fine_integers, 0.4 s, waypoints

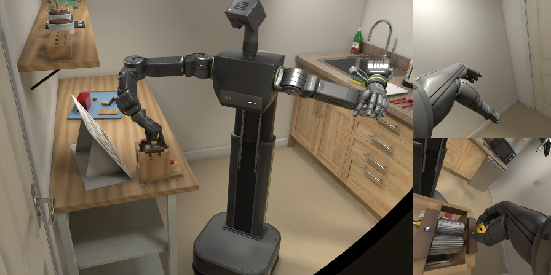R 445 -243 184, 0 0 -100, -23 97 0, 16, tips 12 25 104, 20 52 105, 5 54 105, -9 36 47, -18 35 42. L 390 501 450, 57 -25 -79, -79 -45 -42, 81, tips 13 10 103, 18 -89 104, 3 -90 105, -11 -90 102, -24 -88 86. Base. Camera 1571 520 924, -80 -37 -47, -44 90 2
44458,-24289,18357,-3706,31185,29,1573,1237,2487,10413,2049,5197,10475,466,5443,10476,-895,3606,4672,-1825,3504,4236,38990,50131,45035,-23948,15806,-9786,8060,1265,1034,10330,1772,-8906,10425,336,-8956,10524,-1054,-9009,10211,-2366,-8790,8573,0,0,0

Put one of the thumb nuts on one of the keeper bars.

44373,-24442,16962,-3039,31256,117,98,1355,4257,9805,1871,4465,10283,448,4367,10002,-914,3628,4641,-1760,3425,4304,38974,50102,45052,-23936,15802,-9789,8060,1263,1034,10330,1773,-8905,10425,336,-8956,10524,-1054,-9009,10211,-2366,-8789,8573,-5,-9,1
